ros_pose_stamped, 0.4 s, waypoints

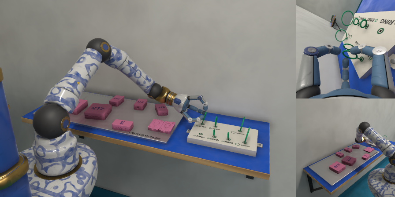R 518 -410 65, -9 -97 -23, 4 23 -97, 27, tips 0 -22 131, 19 10 132, -19 11 132. Base. Camera -530 -577 584, 85 35 -40, 38 -92 0
pose: {position: {x: 0.5177, y: -0.4103, z: 0.0653}, orientation: {x: -0.044, y: -0.783, z: 0.620, w: 0.022}}
gripper: {position: 0.0273}
thumb: {thumb_x: 0.0000, thumb_y: -0.0218, thumb_z: 0.1315}
index: {index_x: 0.0187, index_y: 0.0102, index_z: 0.1323}
middle: {middle_x: -0.0190, middle_y: 0.0106, middle_z: 0.1322}
base: {forward: 0.0000, left: 0.0000, turn_left: 0.000}

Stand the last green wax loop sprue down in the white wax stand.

pose: {position: {x: 0.5181, y: -0.4122, z: 0.0627}, orientation: {x: -0.044, y: -0.783, z: 0.620, w: 0.021}}
gripper: {position: 0.0255}
thumb: {thumb_x: 0.0000, thumb_y: -0.0215, thumb_z: 0.1320}
index: {index_x: 0.0170, index_y: 0.0098, index_z: 0.1321}
middle: {middle_x: -0.0167, middle_y: 0.0102, middle_z: 0.1320}
base: {forward: -0.0001, left: -0.0001, turn_left: 0.000}
